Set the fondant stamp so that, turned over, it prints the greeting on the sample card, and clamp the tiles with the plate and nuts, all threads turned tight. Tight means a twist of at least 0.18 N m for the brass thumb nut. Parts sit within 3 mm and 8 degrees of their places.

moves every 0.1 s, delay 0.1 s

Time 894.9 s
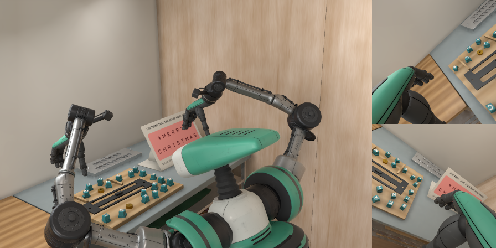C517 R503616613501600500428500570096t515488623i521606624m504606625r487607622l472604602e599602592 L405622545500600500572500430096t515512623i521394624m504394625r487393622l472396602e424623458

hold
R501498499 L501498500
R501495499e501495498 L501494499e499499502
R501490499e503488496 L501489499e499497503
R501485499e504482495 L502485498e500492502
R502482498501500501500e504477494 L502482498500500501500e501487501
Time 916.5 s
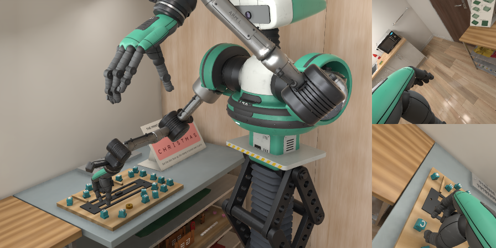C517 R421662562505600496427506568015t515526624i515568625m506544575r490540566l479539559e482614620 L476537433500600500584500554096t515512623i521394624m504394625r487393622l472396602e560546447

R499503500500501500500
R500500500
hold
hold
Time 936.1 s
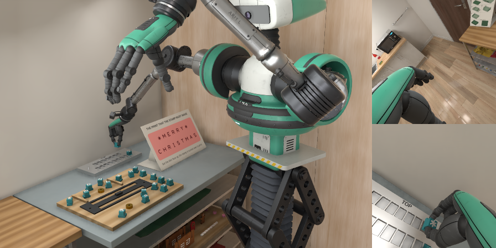C517 R407660707500600499421500561005t516532624i517560625m507545562r490543556l478542551e484557664 L476537433500600500584500554096t515512623i521394624m504394625r487393622l472396602e560546447

R499516503
R500511500
R500505500
hold
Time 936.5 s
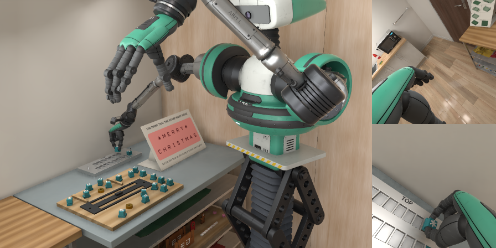C517 R407667709501600500420501560005t516532624i517560625m507545562r490543556l478542551e486566665 L476537434500600500584500554096t515512623i521394624m504394625r487393622l472396602e560546447

hold
hold
R501503502500501500500
R502507504500502500500
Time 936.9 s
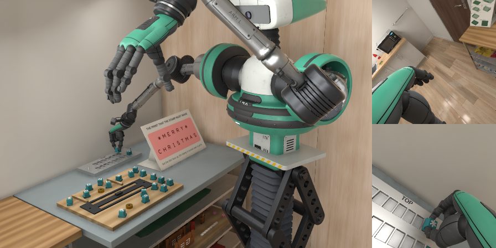C517 R407667709500600500420500560005t516532624i517560625m507545562r490543556l478542551e486567665 L476537434500600500584500554096t515512623i521394624m504394625r487393622l472396602e560546447

R502508504
R501506504
R500504503t503516495
R500503502
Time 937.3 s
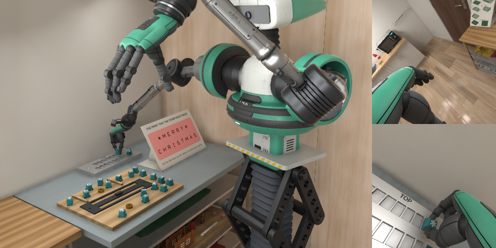C517 R407670711500600500421500561005t516532624i517560625m507545562r490543556l478542551e487570665 L476537433500600500584500554096t515512623i521394624m504394625r487393622l472396602e560546447

R500503500
R500504500
R500503500
hold
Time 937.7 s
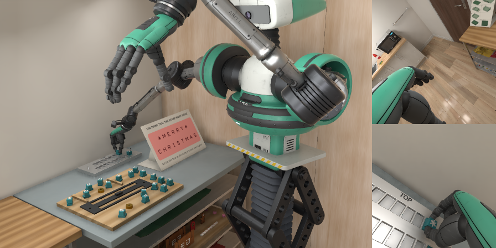C517 R407671711500600500421500562005t517532624i517560625m507545562r490543556l478542551e487573665 L476537433500600500584500554096t515512623i521394624m504394625r487393622l472396602e560546447

hold
hold
R500500500
R501498500
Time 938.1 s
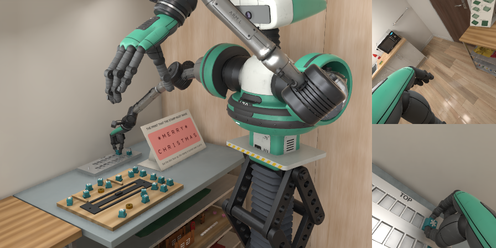C517 R407671711500600500421500561005t517533624i517560625m507545562r490543556l478542551e487573665 L476537433499600500584500554096t515512623i521394624m504394625r487393622l472396602e560546447

R501495500
R500494500
R500495500
hold
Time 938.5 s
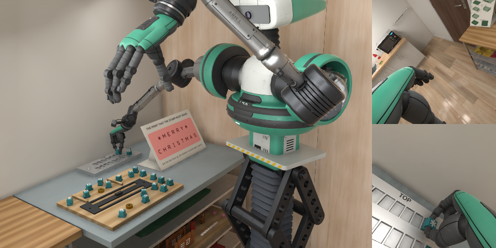C517 R407670711500600500421500561005t517532624i517560625m507545562r490543556l478542551e487571665 L476537434500600500584500554096t515512623i521394624m504394625r487393622l472396602e560546447

hold
hold
R499502500500498500500
R499504500500497500500
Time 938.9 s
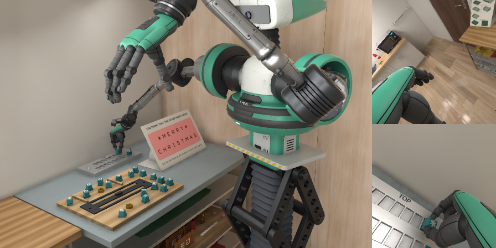C517 R407669711500600500421500561005t517532624i517560625m507545562r490543556l478542551e487570665 L476537433500600500584500554096t515512623i521394624m504394625r487393622l472396602e560546447

R500506500500497500500
R500505500t501515495
R500503499
hold
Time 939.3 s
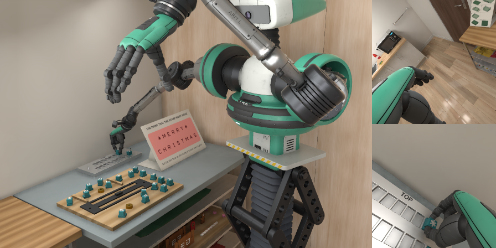C517 R407671711500600500419500559005t517532624i517560625m507545562r490543556l478542551e487573665 L476537434500600500584500554096t515512623i521394624m504394625r487393622l472396602e560546447

hold
R500502499
R500503499t501511497i501488496
Rt500504499i500496499
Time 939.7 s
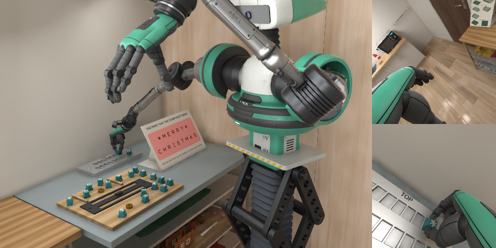C517 R407671711500600500419500559005t517533624i517560625m507545562r490543556l478542551e487574665 L476537434500600500584500554096t515512623i521394624m504394625r487393622l472396602e560546447

Rt500499500i500501500
Rt500499500
Rt500498500i500501500
Rt500498500i500502500
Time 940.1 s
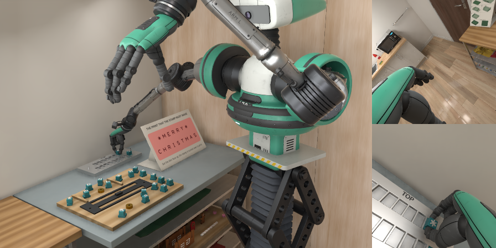C517 R407672711500600500419500559007t516531624i516562626m507545562r490543556l478542551e487574665 L476537434500600500584500554096t515512623i521394624m504394625r487393622l472396602e560546447

Rt500495500i500505500m500500502r500499501l500499501
Rm500499506r500499502
Rt499497500i499503499m500498507r500498506l500499504
Rm500499507r500499504
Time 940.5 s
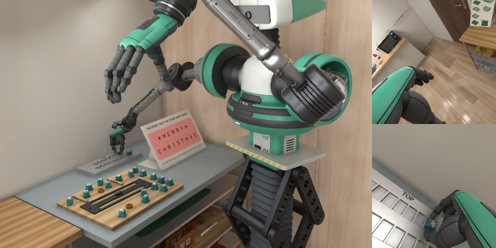C517 R407672711500600500419500559014t516527624i516566626m507545565r490542557l478541551e487574665 L476537433500600500584500554096t515512623i521394624m504394625r487393622l472396602e560546447

Ri499501500m500500506r500497504l501499506
Rr500499505
Rl501499504
Rr500501503
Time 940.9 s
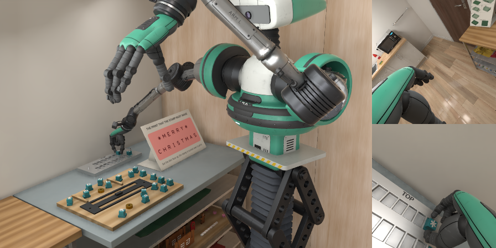C517 R407672711500600500419500559015t515526624i515568625m507543573r490539563l478539558e487574665 L476537433500600500584500554096t515512623i521394624m504394625r487393622l472396602e560546447

Rm500500501
hold
R500492501
R500480501
R500471496500503500500
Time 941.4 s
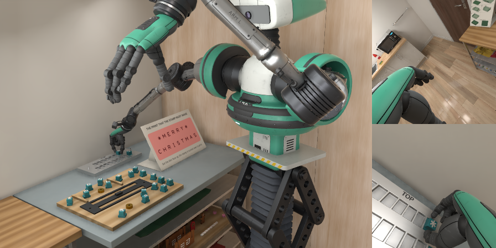C517 R407671711500600500419500559015t515526624i515568626m507543574r490540566l479539560e487573665 L476537434500600500584500554096t515512623i521394624m504394625r487393622l472396602e560546447

R501471488500507500500
R501476480499511500500
R501486474499511499500
R500494471500511499500
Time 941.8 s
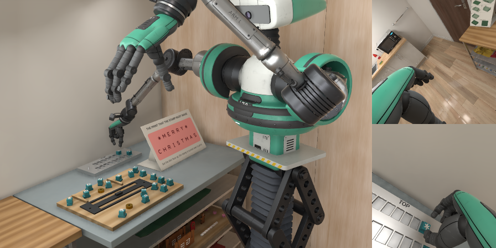C517 R407661707500600500424500565015t515526624i515568626m507543574r490540566l479539560e483557664 L476537434500600500584500554096t515512623i521394624m504394625r487393622l472396602e560546447

R500498474500509500500
R499499479500507501500
R500500484499506500500
R500500488499505500500
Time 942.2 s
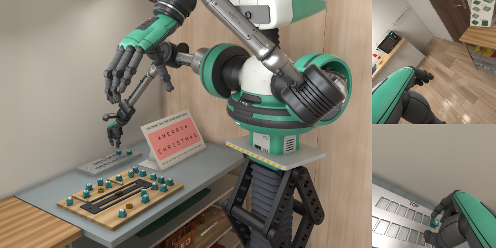C517 R407659697500600500433500574015t515526624i515568626m507543574r490540566l479539560e480551661 L476537433500600500584500554096t515512623i521394624m504394625r487393622l472396602e560546447

hold
hold
hold
R501499491500496500500t500499500
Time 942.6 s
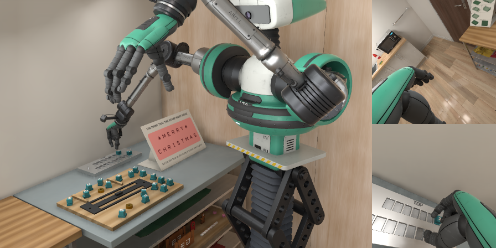C517 R406659694500600500436500577015t515526624i515568626m507543574r490540566l479539560e480550661 L476537433500600500584500554096t515512623i521394624m504394625r487393622l472396602e560546447

R501497480500492500500
R500497465500487500500
R500498455500484500500
R500499448500481500500e500491498
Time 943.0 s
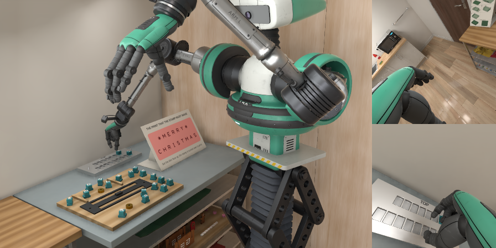C517 R406658687500600500429500570016t515525624i515568626m507543574r490540566l479539560e480547660 L476537434500600500584500554096t515512623i521394624m504394625r487393622l472396602e560546447

R500499446500479500500e500492498
R500499444500478500500
R501500444499479500500
R500500443499479500500
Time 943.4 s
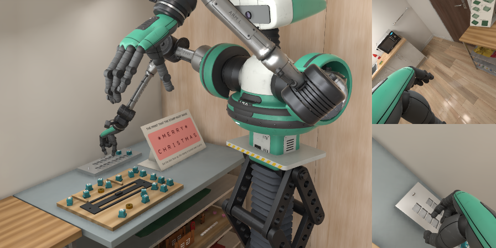C517 R406658666500600501412499548016t515525624i515568626m507543574r490540566l479539560e480544659 L476537433500600500584500554096t515512623i521394624m504394625r487393622l472396602e560546447

R500500444499479500500
R500501446500479500500
R500502450500481500500e496508498
R500505458499484500500
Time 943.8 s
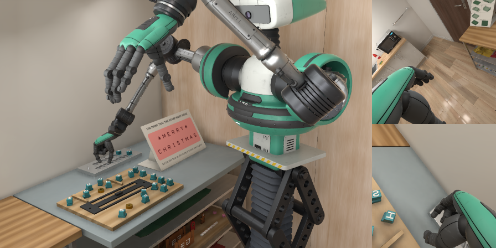C517 R405658643500600500402500520016t515525624i515568626m507543574r490540566l479539560e480546660 L476537433500600500584500554096t515512623i521394624m504394625r487393622l472396602e560546447

R499507467499486500500
R500511477499489500500
R500512485500492500500
R500509493500495500500
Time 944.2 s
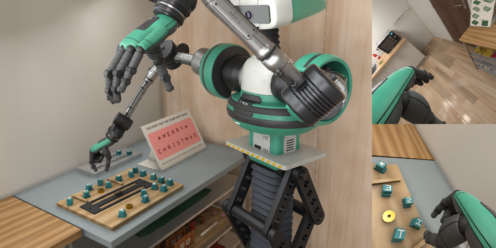C517 R404661629500600500400500500016t515525624i515568626m507543574r490540566l479539560e479551660 L476537433500600500584500554096t515512623i521394624m504394625r487393622l472396602e560546447

hold
hold
hold
R499507497e500510501 Le500501500
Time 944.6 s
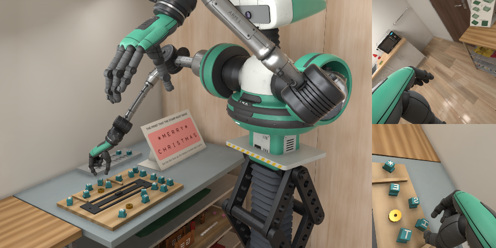C517 R404663627500600500400500496016t515525624i515568626m507543574r490540566l479539560e479555661 L476537434500600500584500554096t515512623i521394624m504394625r487393622l472396602e560546447

R497513496500501500500e497514498 Le499501500
R498517498e491510492 Le500501500
R498516498e486501487
R500512498e489499488
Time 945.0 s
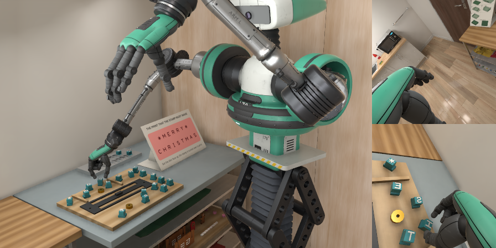C517 R403667626500600500400500497016t515525624i515568626m507543574r490540566l479539560e478559659 L476537434500600500584500554096t515512623i521394624m504394625r487393622l472396602e560546447

Re494500495
R500500500
hold
Rt500505500i500495500
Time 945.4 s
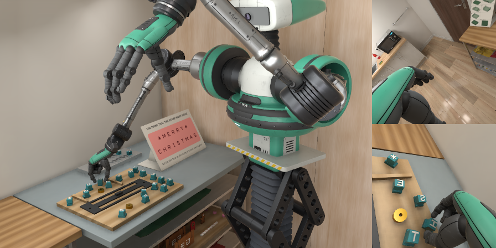C517 R403671625500600500400500497016t515525624i515568626m507543574r490540566l479539560e475558656 L476537433500600500584500554096t515512623i521394624m504394625r487393622l472396602e559546447

hold
Ri500494500
Rt500504500i501494500
Ri501494500
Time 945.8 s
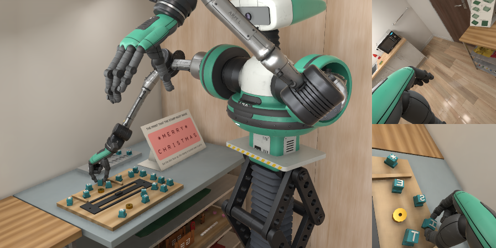C517 R403671626500600500400500497009t515529624i515564626m507543574r490540566l479539560e475558656 L476537434500600500584500554096t515512623i521394624m504394625r487393622l472396602e560546447

Rt500502500i500496499
Rt500508497i501491496m500500498r500500498l500500498
Rt501515495i502485494m500500497r500500497
Rt502517494i503484494m500500497r500500497l501500497
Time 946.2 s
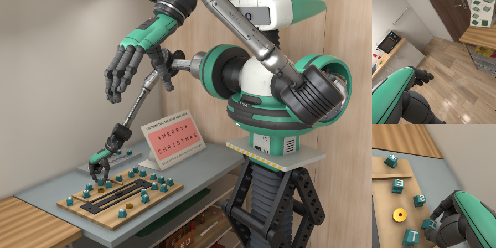C517 R403671625500600500400500497008t515529625i515561625m507544574r490540565l479539559e475558656 L476537433500600500584500554096t515512623i521394624m504394625r487393622l472396602e560546447

R500500500t502517495m500500497r500500497
Rm500500497r500500497l501501497
Rm500500497r500500497
Rm500500497r500500497l500500498
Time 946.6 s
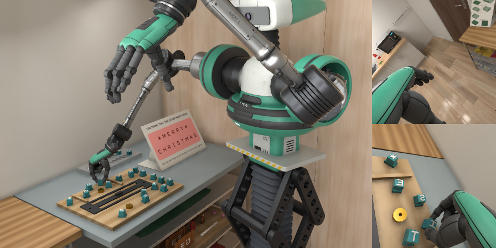C517 R403671626500600500400500497006t515531624i516560625m507544570r490540561l479539556e475558656 L476537433500600500584500554096t515512623i521394624m504394625r487393622l472396602e560546447

R500498500m500500497r500501497l500500498
R500491500
R500483500m500500497l500501498e513500515
R501479500m500500497r499501498e515498515 Le501499500
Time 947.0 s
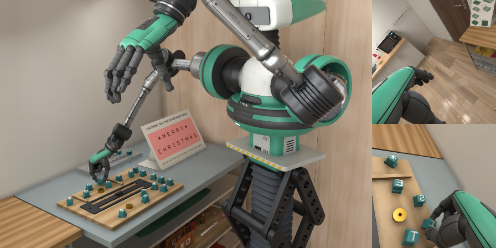C517 R403670626500600500400500497006t515531624i516560625m507544566r491541558l479540553e475558657 L476537433500600500584500554096t515512623i521394624m504394625r487393622l472396602e560546447

R504481503e510490510 Le500499500
R507485507m500501498r499501499l500501499
R508486511500501500500
R511487515
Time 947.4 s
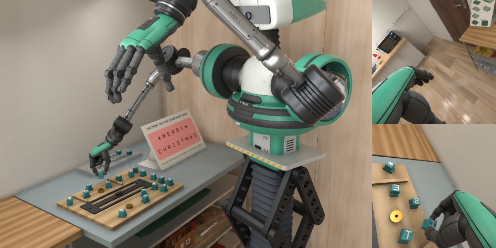C517 R405662627500600500400500497006t515531624i516560625m507544563r490542556l478541551e480555661 L476537434500600500584500554096t515512623i521394624m504394625r487393622l472396602e560546447

R519492526500502500500
R526497536500502499500
R528504539500503499500
R525510534
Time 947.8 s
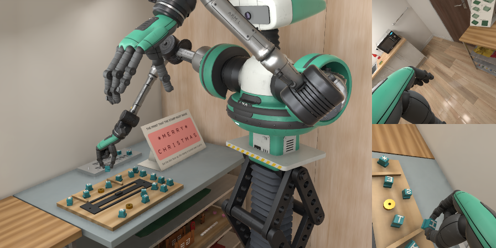C517 R411659636499600500400499499007t515531624i516560625m507545562r490542556l478541551e483545662 L476537433500600500584500554096t515512623i521394624m504394625r487393622l472396602e560546447

R519516525
R512519516500501500500
R506520508
R503518503
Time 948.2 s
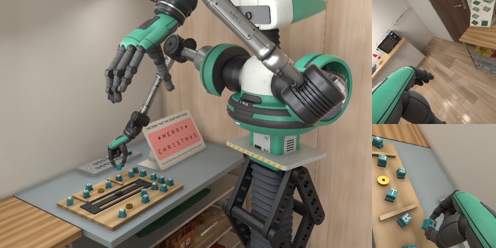C517 R420664646500600499400500501007t515531624i516560625m507545562r490542556l478541551e487546665 L476537434499600500584500554096t515512623i521394624m504394625r487393622l472396602e560546447

R501515501
R501511500
R500506500
R500502500t503517495r500501500
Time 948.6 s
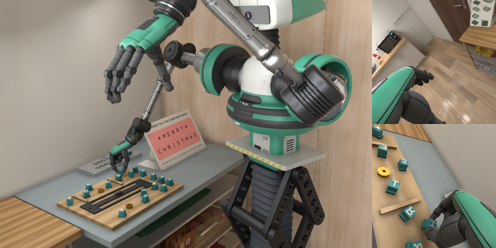C517 R420670647500600499400500502007t515531624i516560625m507545562r490542556l478541551e487552666 L476537433500600500584500554096t515512623i521394624m504394625r487393622l472396602e560546447

hold
hold
Rt502511497i501490497
Rt500502499i500498499
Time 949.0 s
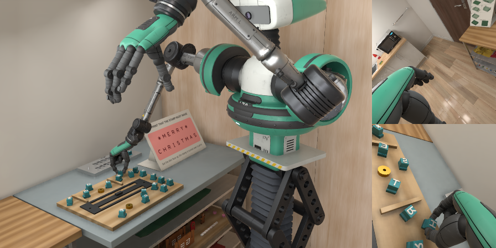C517 R420671647499600500400499502007t516531624i516560625m507545562r490543556l478541551e487552666 L476537433500600500584500554096t515512623i521394624m504394625r487393622l472396602e560546447

Rt500499500i500501500
Rt500498500i500501500
Rt500498500i500501500
Rt500498500i500502500
Rt500496500i500506500m500500502r500499502l500499501
Rm500499507r500500504l501497503
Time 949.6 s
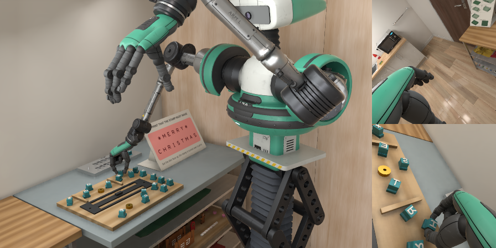C517 R420671647500600500400500502011t515528624i516563625m507545562r490543556l478541551e487552666 L476537433500600500584500554096t515512623i521394624m504394625r487393622l472396602e560546447

Rt500498500m500498508r500499504l501498505
Rm499499507l500499503
Ri499501500m499500505r500497504l500500502
Ri499500500m500500502r500498504l500500502
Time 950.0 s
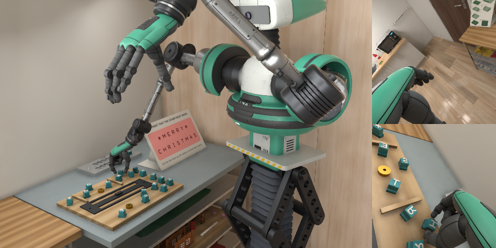C517 R420671647499600500400499502016t515525624i516568625m507543570r490542561l478539555e487552666 L476537433500600500584500554096t515512623i521394624m504394625r487393622l472396602e560546447

Rm500500502
Rr500500502l501500502
Rl501500502
Rr500501502
R500493500l500500501
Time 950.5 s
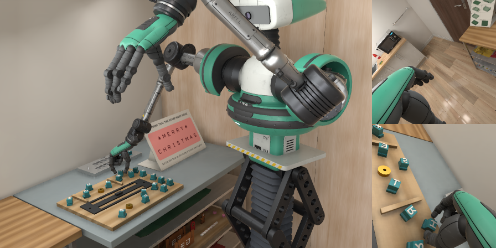C517 R420671647499600500400499502016t515525624i515569625m506543574r490540565l479539558e487552666 L476537433500600500584500554096t515512623i521394624m504394625r487393622l472396602e560546447

R500484500l500500501
R500478500
R501477500
R501483500
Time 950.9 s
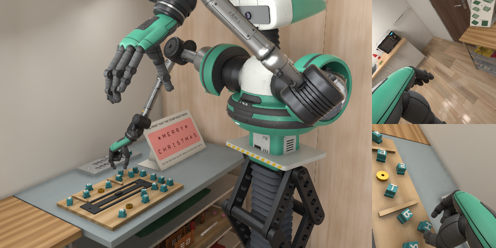C517 R420665647499600500400499502016t515525624i515569625m506543574r490541567l478539560e488548666 L476537434500600500584500554096t515512623i521394624m504394625r487393622l472396602e560546447

R500491500
hold
hold
hold
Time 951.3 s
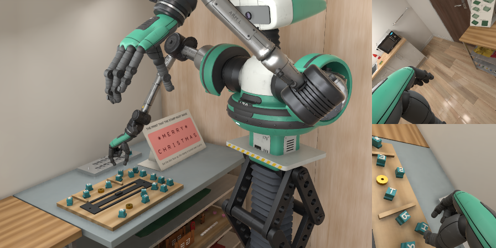C517 R420661647499600500400499502016t515525624i515569625m506543574r490541567l478539560e488544665 L476537433500600500584500554096t515512623i521394624m504394625r487393622l472396602e560546447

hold
R496499498500502501500
R489499493499505503500
R479498487498510506500e493512498
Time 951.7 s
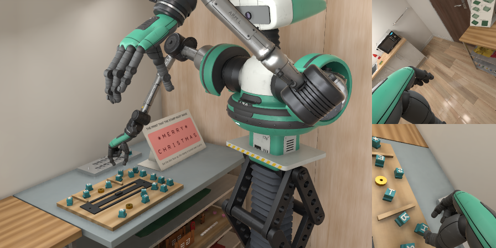C517 R419661647498600499400499503016t515525624i515569625m506543574r490541567l478539560e488544665 L476537433500600500584500554096t515512623i521394624m504394625r487393622l472396602e560546447

R472497482496516509500e492518498
R468496481495521511500e492523498
R468495482494527511500e494530499
R473494488494532509500e494534499
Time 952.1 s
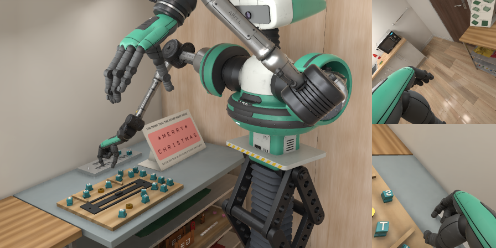C517 R407660640486599496404487527016t515525624i515569625m506543574r490541567l478539560e485550665 L476537433500600500584500554096t515512623i521394624m504394625r487393622l472396602e560546447

R482495494493537507500e497536498
R493497503493541503500e500537499
R505502509494542499500e504540499
R517504515494542494500e508538500
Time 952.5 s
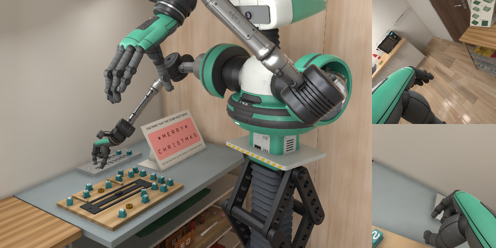C517 R401658639476597497432485572016t515525624i515569625m506543574r490541567l478539560e484564664 L476537433500600500584500554096t515512623i521394624m504394625r487393622l472396602e560546447

R526505515494540491500e510535500
R533507516494537488500e510532499
R535506514495532487500e512527500
R532504511496525487500e511522500
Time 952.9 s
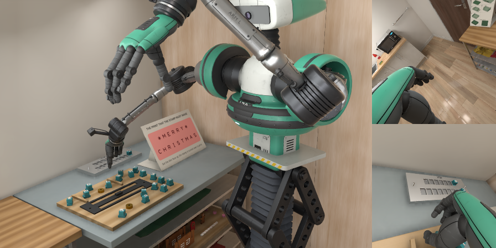C517 R412661645488599499478499598016t515525624i515569625m506543574r490541567l478539560e487577664 L476537433500600500584500554096t515512623i521394624m504394625r487393622l472396602e560546447

R526502508497518489500e509516500
R517501505498511493500e505511499
R508500502500506496500
R503500501
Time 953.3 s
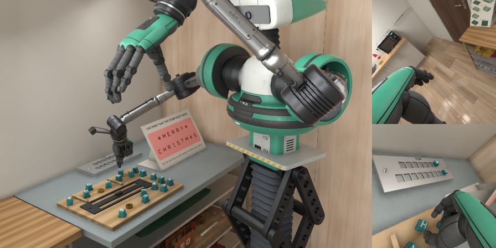C517 R422662647499600496501504600016t515525624i515569625m506543574r490541567l478539560e491584664 L476537434500600500584500554096t515512623i521394624m504394625r487393622l472396602e560546447

R500499500500500500500
hold
hold
R496507500500499500500i500499500
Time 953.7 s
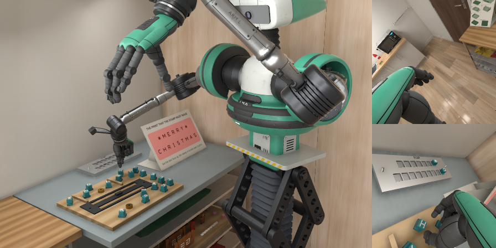C517 R422662647500600496502504600016t515525624i515569625m506543574r490541567l478539560e491584664 L476537433500600500584500554096t515512623i521394624m504394625r487393622l472396602e560546447

R493514501500498500500t500504500i501495499m500501500r500500499l500500499
R494518500500498500500t500501500i500499500m500501501l501500500
R497517500t500502500i500497500m500501500
R499515500t499499500i499502500m500500501
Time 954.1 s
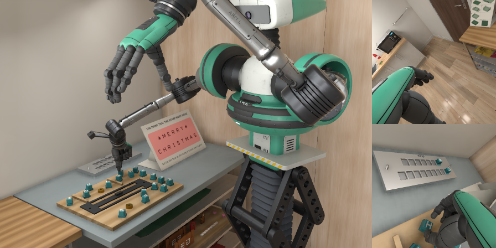C517 R420667648500600496500504600013t515527624i516567625m506544574r490540566l479539559e491588662 L476537433500600500584500554096t515512623i521394624m504394625r487393622l472396602e560546447

R500512500t500499500
hold
hold
R500500500
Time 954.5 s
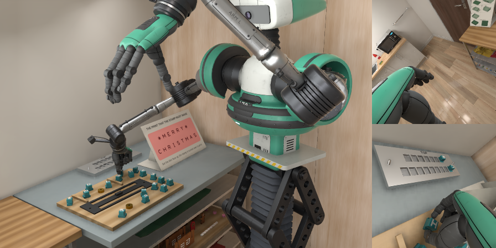C517 R420671648500600496500504600015t515526624i515568625m506544575r490540566l479539559e491591660 L476537433500600500584500554096t515512623i521394624m504394625r487393622l472396602e560546447

Rt500504500i500496500
R500500500500499500500
Ri500496500
Rt500503500i501496500
Rt500503500i501496500
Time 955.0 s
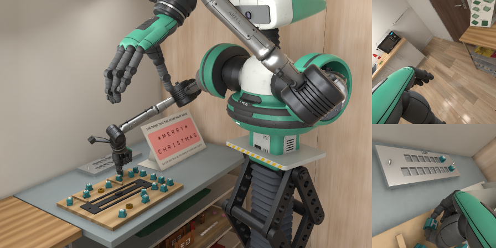C517 R420671648500600496499504600009t515529624i515564625m506544575r490540566l479539559e491591660 L476537433500600500584500554096t515512623i521394624m504394625r487393622l472396602e560546447

Ri500496500
Rt500499500i499500500
Rt500505498i500494498m500500499r500500499l500500499
Rt501512496i502488496m500500497r500500497l500500498
